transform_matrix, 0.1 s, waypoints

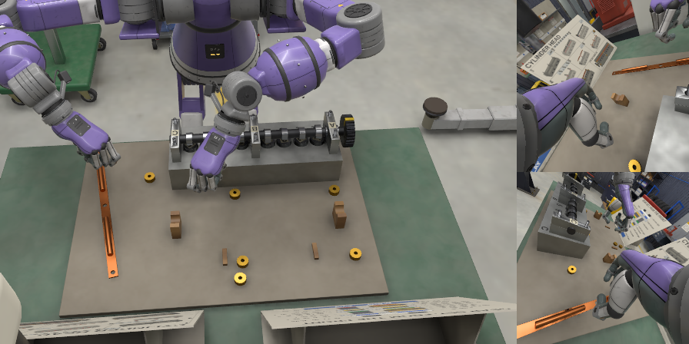R 449 -272 120, 1 0 -100, 51 86 0, 17, tips 16 23 106, 17 68 108, 6 43 74, -10 40 66. L 536 -29 129, -1 0 -100, -77 64 0, 17, tips 16 -23 106, 17 -68 108, 7 -44 75, -9 -41 65. Base. Camera 1259 4 1001, -65 7 -76, 9 100 1
right matrix: -0.858 0.514 0.006 0.449 0.514 0.858 -0.002 -0.272 -0.006 0.002 -1.000 0.120; gripper: 0.017; thumb: 0.016 0.023 0.106; index: 0.017 0.068 0.108; middle: 0.006 0.043 0.074; ring: -0.010 0.040 0.066
left matrix: -0.637 -0.771 -0.005 0.536 -0.771 0.637 -0.002 -0.029 0.005 0.002 -1.000 0.129; gripper: 0.017; thumb: 0.016 -0.023 0.106; index: 0.017 -0.068 0.108; middle: 0.007 -0.044 0.075; ring: -0.009 -0.041 0.065
base: 0.000 0.000 0.000

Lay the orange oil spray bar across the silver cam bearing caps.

right matrix: -0.967 0.257 0.000 0.428 0.257 0.967 -0.004 -0.284 0.000 -0.004 -1.000 0.086; gripper: 0.013; thumb: 0.017 0.027 0.107; middle: 0.007 0.043 0.075
left matrix: -0.745 -0.667 0.004 0.542 -0.667 0.745 0.000 -0.118 -0.003 -0.003 -1.000 0.094; gripper: 0.013; thumb: 0.017 -0.027 0.105; index: 0.017 -0.064 0.106; ring: -0.010 -0.041 0.065
base: 0.001 -0.001 0.000
